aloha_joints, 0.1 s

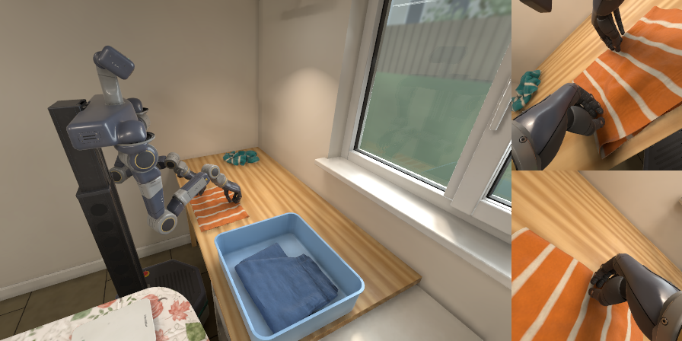R joints -21 9 -6 99 -11 -75 24, 458 -43 816, -3 3 -100, 100 7 -3, 6, tips 15 36 125, 21 57 125, 4 57 125, -13 58 122, -28 60 109. L joints -14 -25 -14 125 -18 -68 24, 310 94 816, -3 -3 -100, -100 7 3, 6, tips 15 -36 124, 21 -56 125, 4 -56 125, -12 -58 122, -28 -60 109. Torso joints 593. Base. Camera 139 -1055 1542, 37 81 -46, 91 -41 0
[-0.253, -0.432, -0.250, 2.185, -0.317, -1.183, 0.423, 0.06, 0.015, -0.036, 0.124, 0.021, -0.056, 0.125, 0.004, -0.056, 0.125, -0.012, -0.058, 0.122, -0.028, -0.060, 0.109, -0.366, 0.154, -0.112, 1.735, -0.196, -1.310, 0.418, 0.06, 0.015, 0.036, 0.125, 0.021, 0.057, 0.125, 0.004, 0.057, 0.125, -0.013, 0.058, 0.122, -0.028, 0.060, 0.109, 0.593, 0.000, 0.000, 0.000]

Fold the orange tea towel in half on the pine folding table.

[-0.250, -0.437, -0.240, 2.137, -0.312, -1.136, 0.427, 0.06, 0.015, -0.036, 0.125, 0.021, -0.057, 0.126, 0.004, -0.058, 0.125, -0.012, -0.058, 0.122, -0.027, -0.060, 0.109, -0.363, 0.143, -0.111, 1.698, -0.196, -1.267, 0.423, 0.07, 0.015, 0.036, 0.124, 0.021, 0.057, 0.126, 0.004, 0.058, 0.126, -0.013, 0.058, 0.122, -0.028, 0.059, 0.109, 0.592, 0.000, 0.000, 0.000]
